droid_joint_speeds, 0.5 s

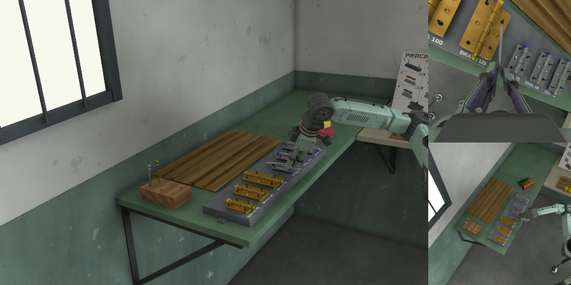R joints 73 89 -70 123 76 -97 17, 708 -121 96, 42 -13 -90, 41 -85 32, 11. Torso joints 617. Base. Camera 94 1171 768, 54 -75 -38, -82 -56 -6

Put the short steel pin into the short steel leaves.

[0.44, -0.10, -0.04, 0.04, 0.36, 0.02, 0.49, 0.94, -0.007, 0.000, 0.000, 0.000]
